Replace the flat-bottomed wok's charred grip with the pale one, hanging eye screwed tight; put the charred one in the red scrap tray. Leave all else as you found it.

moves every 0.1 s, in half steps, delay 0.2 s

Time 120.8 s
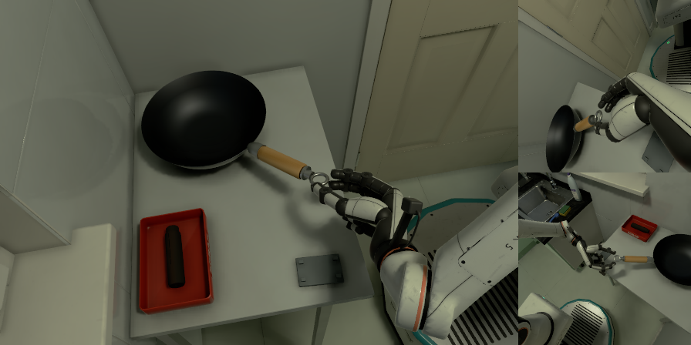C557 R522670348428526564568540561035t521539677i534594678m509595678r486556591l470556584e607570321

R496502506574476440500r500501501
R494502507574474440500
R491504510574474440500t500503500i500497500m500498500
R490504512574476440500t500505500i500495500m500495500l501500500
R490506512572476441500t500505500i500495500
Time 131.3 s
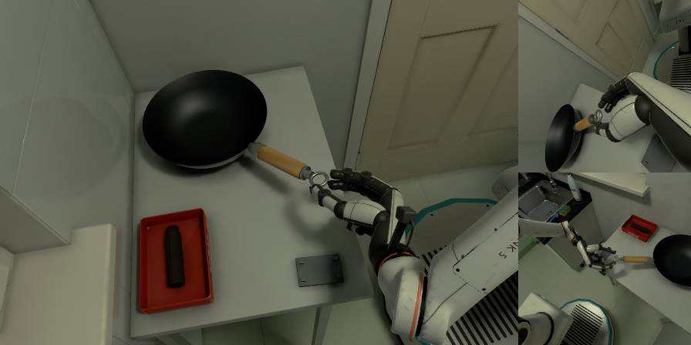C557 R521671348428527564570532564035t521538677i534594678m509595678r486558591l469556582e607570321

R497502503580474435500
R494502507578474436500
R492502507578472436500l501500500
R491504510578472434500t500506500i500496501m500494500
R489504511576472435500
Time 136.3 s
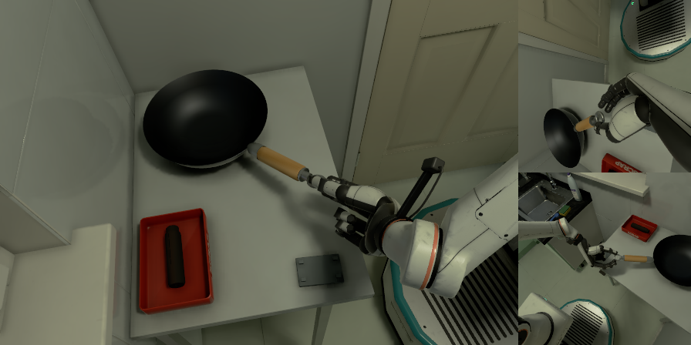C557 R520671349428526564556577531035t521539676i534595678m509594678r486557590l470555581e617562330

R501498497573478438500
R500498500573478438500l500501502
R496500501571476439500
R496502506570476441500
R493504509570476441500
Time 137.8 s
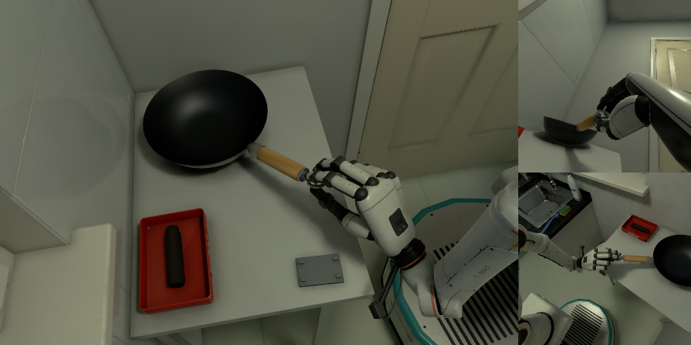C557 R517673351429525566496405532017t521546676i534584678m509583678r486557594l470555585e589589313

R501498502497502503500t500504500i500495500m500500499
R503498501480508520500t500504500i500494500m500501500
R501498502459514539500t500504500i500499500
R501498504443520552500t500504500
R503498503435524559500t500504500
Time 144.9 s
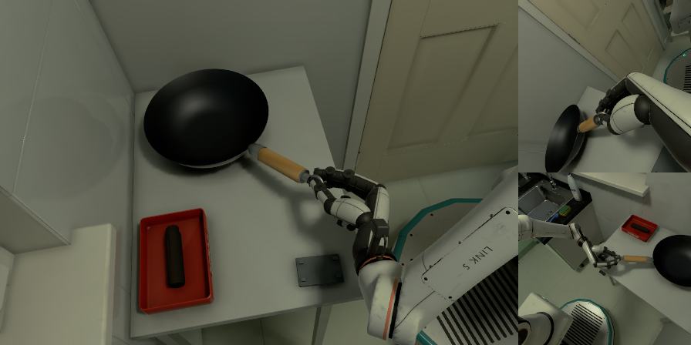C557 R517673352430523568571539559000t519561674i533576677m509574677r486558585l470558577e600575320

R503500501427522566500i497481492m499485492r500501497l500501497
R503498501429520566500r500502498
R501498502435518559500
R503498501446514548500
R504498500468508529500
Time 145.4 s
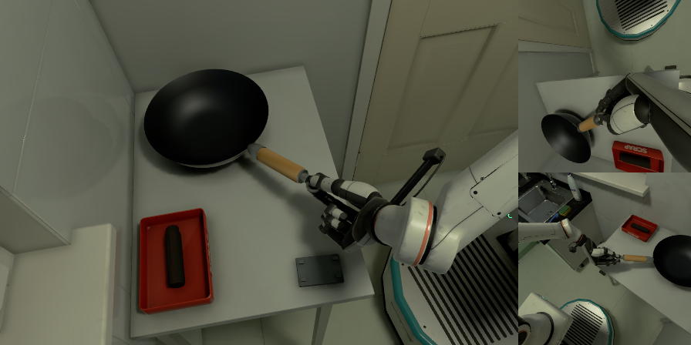C557 R516673352431523568529596497000t520561674i535575678m508574677r486559580l469559572e621560335

hold
Rt508527488i494482491r500501499
Rt508524490i494483492m499486492
R503500501501498502500t506518493i495487494m499490494
R503500501499500503500t502506498i499496498m500496498
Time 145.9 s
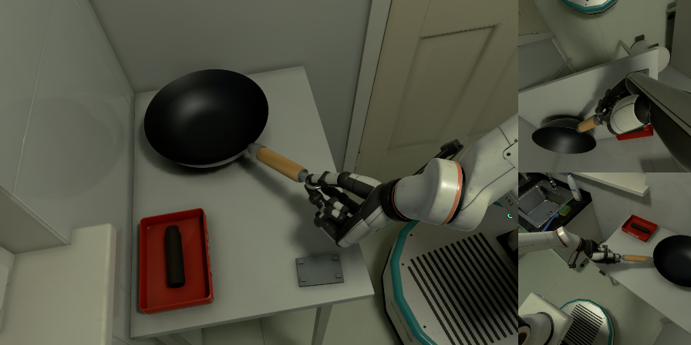C557 R516673352430525567506595470000t520561674i535575677m508574677r486560579l469559572e630557340

R503498501t500499500i501500500m500501500r500499500
R503498501501500502500t500499500i501501500m500501500
R503498501501500502500t500499500i501502500m500502500
Rt500498500i500502500m500502500
R501498502504500499500t501494500i500507500m500508500r500499502l500499502
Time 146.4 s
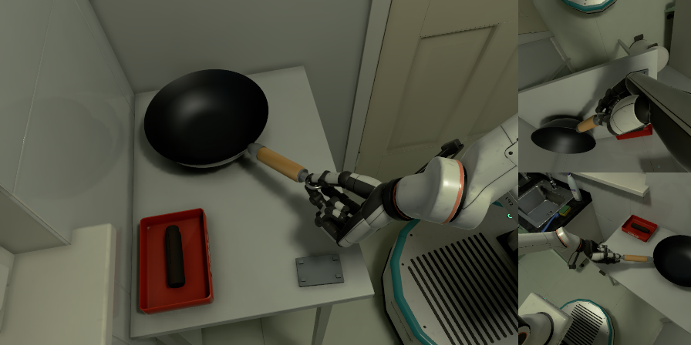C557 R516673352430525566505595469000t519559674i535577678m509576677r486560579l469559572e631557340

R503498497521494481500t502484501i499512500m500513500r500499505
R507496491540486464500t502481502i499515501m500516501r500499505l501497507
R510494488555480447500t501487502r500498509l501498504
R513492489565478439500i499505500l501498508
R510494488570478435500r500499506
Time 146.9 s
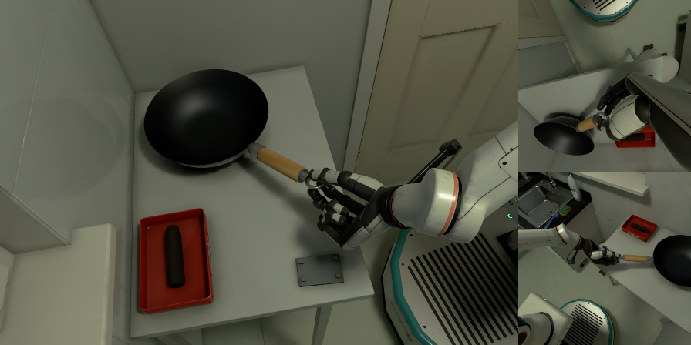C557 R517672351429524566519597485024t521544676i535589678m509589677r486559584l469558575e626558337

R508496488570480437500l501499505
R505496492572478436500r500500503
R504496494570478437500
R501498497570478437500l500500501
R500500500571478439500
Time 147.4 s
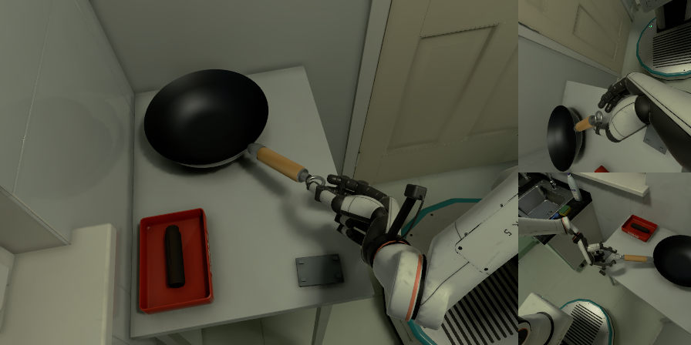C557 R520671347430526566566558548035t521538677i534594678m509595678r486557592l470555584e608569323

R497500503569478440500
R496502506569476440500
R493502509571476439500
R492504512570476437500t500503500i500498500m500497500
R490506512568476438500t500506500i500496500m500495500
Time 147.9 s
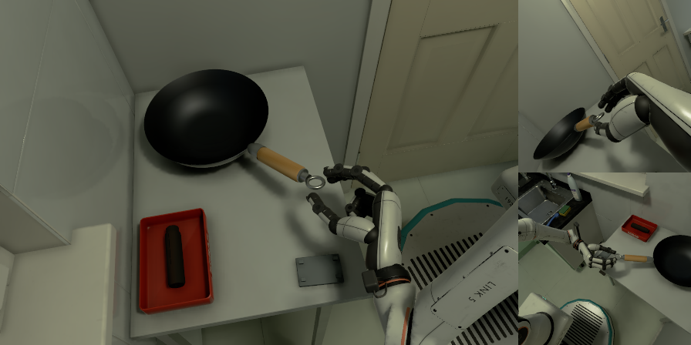C557 R519671347431526567561473574035t521538677i534594678m509595678r486557594l470555585e596583311

R490506514567476440500i500496500m500495500
R490506514560478445500t500505500i500496500m500495500
R492504512549482456500t500505500i500496500m500495500
R497502508529490476500i500496500m500495500
R501500504510496492500t500505500i500495500m500495500
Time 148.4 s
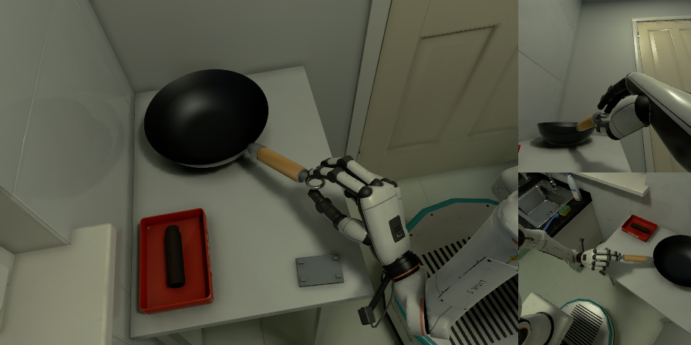C557 R516672350431526568510411544024t521544677i534590678m509589678r486557594l470555585e589589311

Rt500505500i500495500m500495500
Rt500505500i500495500m500495500
Rt500505500i500495500m500495500
Rt500505500i500495500m500499500
Rt500505500i500495500
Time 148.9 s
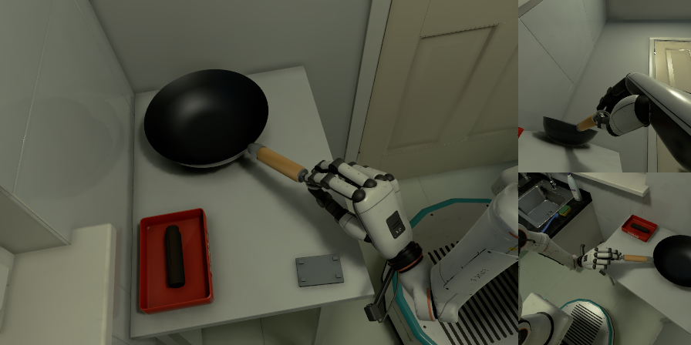C557 R516673351431525568498406533009t522552677i534582678m509581678r486557594l470555585e589590313

R501498502495500504500t500505500i500495500
R501498502478508521500t500508497i499496498m500494498r500500499l501501499
R501498504459516539500t502521491i497489495m499487494r500500496l501501497
R501500504443520554500t504532484i496484492m499481490l501501496
R501500504434524563500t505530485m499482490r500500496l501500496
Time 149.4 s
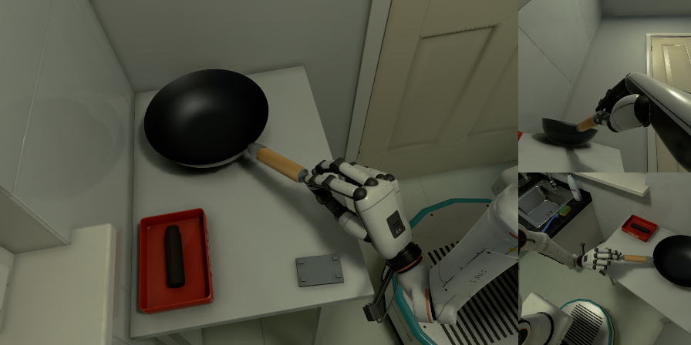C557 R516672351430525567505408539000t521558677i534577679m509580678r486557593l470555584e589590312

R503498503430526565500t504528487i496485494m499482491r500500496l501501496
R503498501429526566500i496485494r500500496
R503498501429524566500t504527488m497482491r499501496l500501497
R503498501428522564500r499501496l500500497
R503498501430522563500
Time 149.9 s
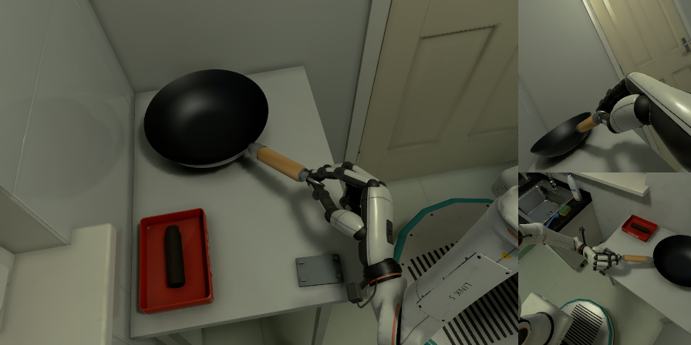C557 R516672352431523568559464572000t522563674i533575677m511578677r486557587l471557578e591587312

R502498499430522563500r500501496l500501497
R502498499428520564500
R501498502429520566500
R502500499430520565500r500502499l500501498
R502500499430520565500
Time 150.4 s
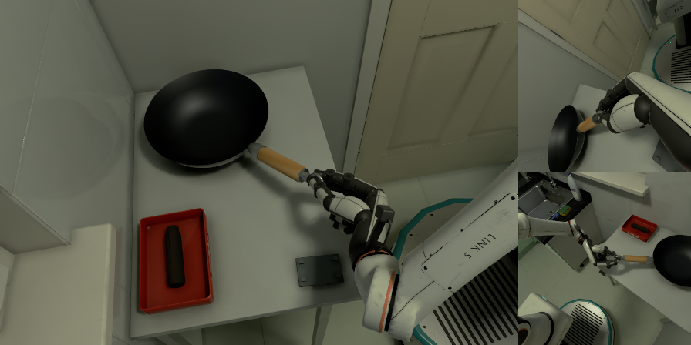C557 R516673352431524569569553550000t521563674i533575677m509578678r486558581l469558574e603573322

R500498500437518558500i497487494m498480490r499502499
R503496501449512547500
R503498501470506528500i498490496m498477488r499502499
Rt507527488m499474485
R502498499499496503500
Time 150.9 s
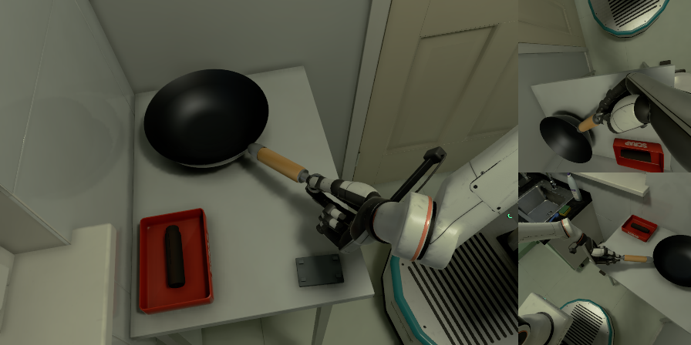C557 R516673352432525569528596494000t519563674i532571676m508582680r486560580l469559572e621560335

Rt506525489i497489495m501475485
R503498501497498503500
R503500501485502516500t507525489m492474485
R503498501470508533500
R503498501462510540500t511526489m493472485
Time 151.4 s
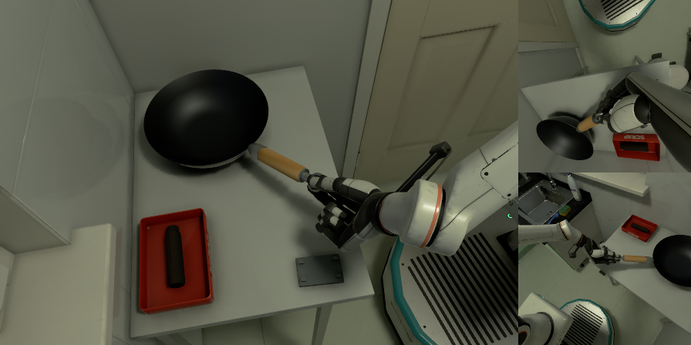C557 R516673351431526568525596489000t518563674i532571676m515582679r485561579l469559572e623559336

R501498502465508537500
R503500501477504524500
Rt509524490m497472484
R502498499497498503500t506527487m498476487
hold
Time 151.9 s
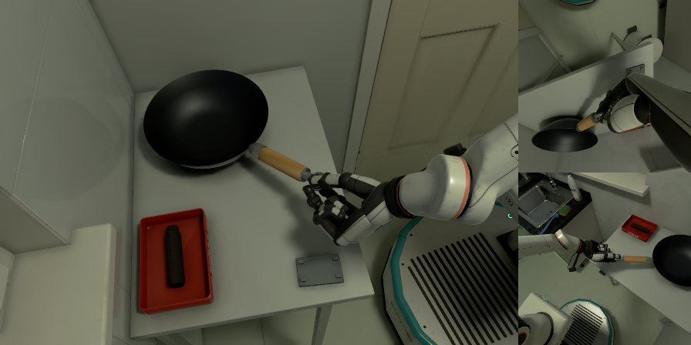C557 R516673351430525567496592462000t519564674i531569675m509582680r485561579l469559572e632556341

Rt505523490i499493497m496479489
Rt502510496i499497498m497490495
Rt500499500i499500500m500500499
Rt500498500i499501500m501502500
Rt500497500i500502500m501502500
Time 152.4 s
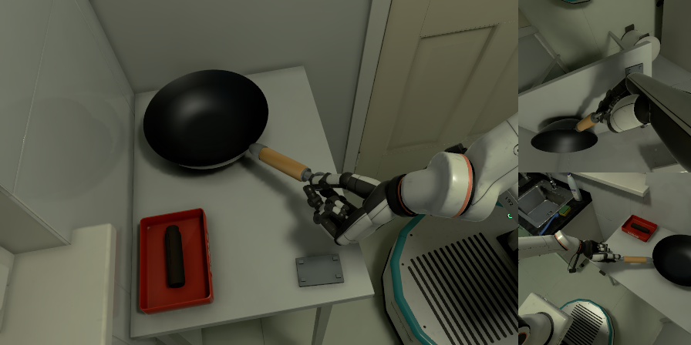C557 R516673351430525567495592460000t521565674i532570675m510581680r485561579l469559572e633556341

Rt501498500i500503500m501501499
Rt501496500i501506501m501504499r500500501l500500501
Rt501485502i502517503m499508498r500500504l500499502
Rt502477502i502519502m498510498r501497508l501497507
Ri501517502m498506499r501498505l502496507
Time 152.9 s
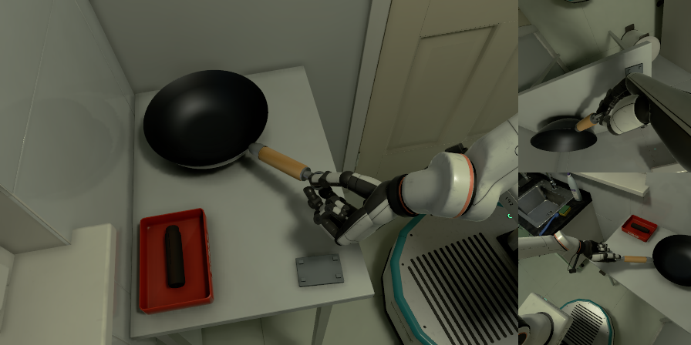C557 R516673351429525566495592461000t520559674i532573675m512586680r485561580l469559572e633556341

Rt500492501i500508501m499501500r500497508l501498507
Rt500500501i500502501m499499500r500498507l501500505
Rt500501500i500501500m499500499r500498505l500501504
R509496495t500494500i500506500m500507500r500500503l501500503
R518492485t500488500i500512500m500512500
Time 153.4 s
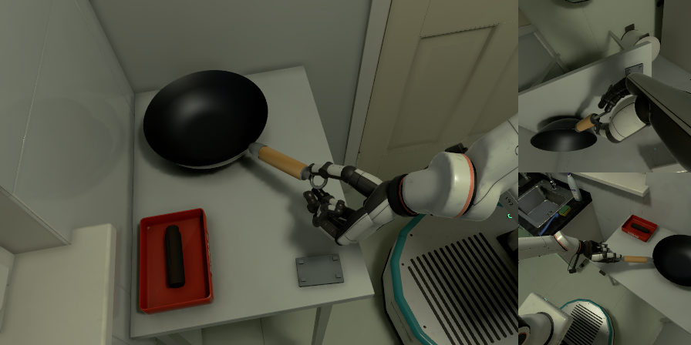C557 R516673351429525566495592461035t521538677i534594678m509594678r486557591l469556582e633556341

R532486473t500488500i500512500m500512500
R545478460m500507500
R543456462
R534434470
R521422481
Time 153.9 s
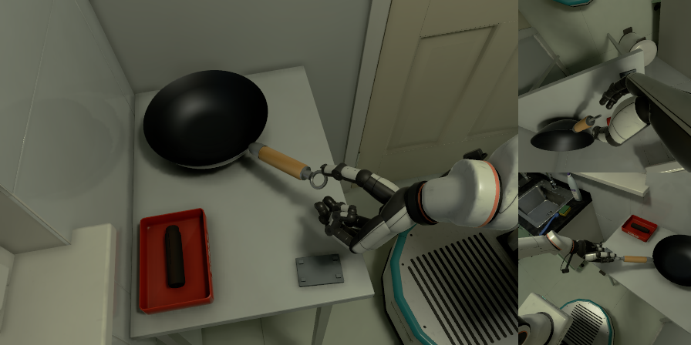C557 R523670345429524566495592461059t521527677i534607678m509607678r486557594l470556585e639555342

R512420491
R505434496
R502456499
R498478501
R498492501
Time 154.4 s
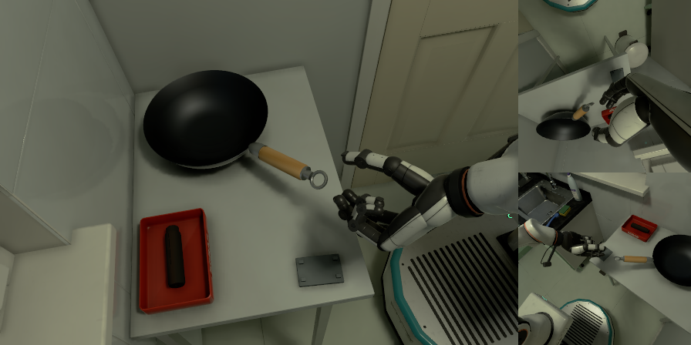C557 R529651340429525566495592460061t521526677i534607678m509607678r486557594l470556585e654554348

hold
R501498502
hold
hold
hold
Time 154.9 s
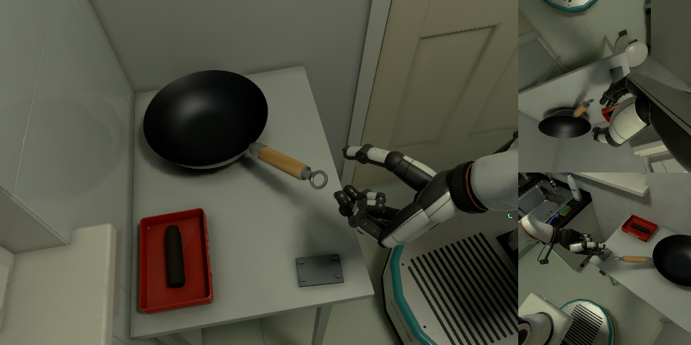C557 R528648340429524566495592461061t521526677i534607678m509607678r486557594l470556585e654554348

hold
hold
hold
hold
hold
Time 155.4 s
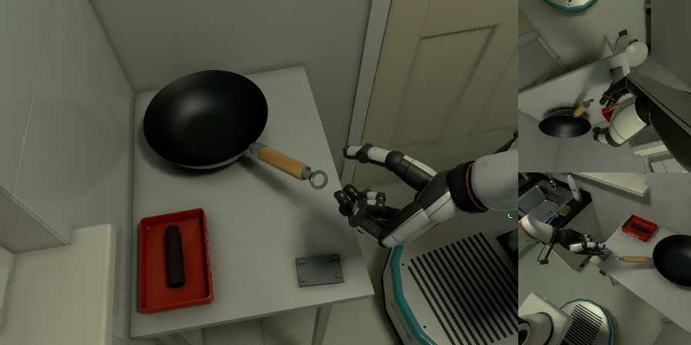C557 R529648340429524566495592461061t521526677i534607678m509607678r486557594l470556585e654554348

done
